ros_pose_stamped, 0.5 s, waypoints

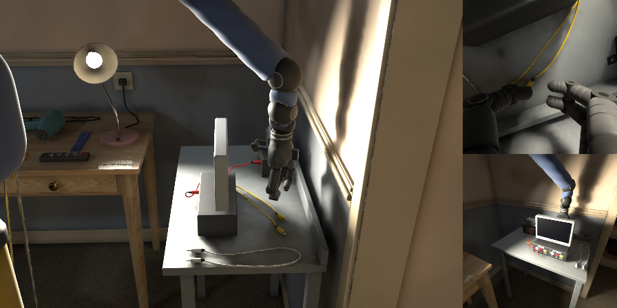R -366 -853 75, 1 -5 -100, 26 -97 5, 23, tips 0 -24 158, 15 22 160, -15 22 160. Base. Camera -954 124 787, 55 -70 -46, -79 -62 0
pose: {position: {x: -0.3659, y: -0.8529, z: 0.0746}, orientation: {x: 0.991, y: 0.130, z: 0.004, w: 0.024}}
gripper: {position: 0.0235}
thumb: {thumb_x: 0.0000, thumb_y: -0.0238, thumb_z: 0.1581}
index: {index_x: 0.0152, index_y: 0.0221, index_z: 0.1597}
middle: {middle_x: -0.0152, middle_y: 0.0223, middle_z: 0.1599}
base: {forward: 0.0000, left: 0.0000, turn_left: 0.000}

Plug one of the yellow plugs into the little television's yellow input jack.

pose: {position: {x: -0.4045, y: -0.8278, z: 0.0497}, orientation: {x: 1.000, y: 0.016, z: 0.002, w: 0.017}}
gripper: {position: 0.0236}
thumb: {thumb_x: 0.0000, thumb_y: -0.0230, thumb_z: 0.1583}
index: {index_x: 0.0152, index_y: 0.0222, index_z: 0.1596}
middle: {middle_x: -0.0152, middle_y: 0.0228, middle_z: 0.1598}
base: {forward: 0.0001, left: 0.0001, turn_left: 0.000}
